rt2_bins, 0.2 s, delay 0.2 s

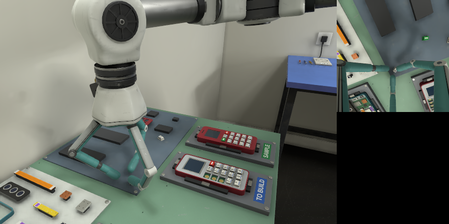R 419 258 798, 0 0 -100, -47 -88 0, 21, tips 0 -17 167, 14 8 167, -15 8 167. Base. Camera 117 402 1105, 70 -57 -43, -63 -78 -1

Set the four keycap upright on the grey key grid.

0 128 127 127 128 128 128 238 128 131 128 125 127 128 131 127 128 128 128 128
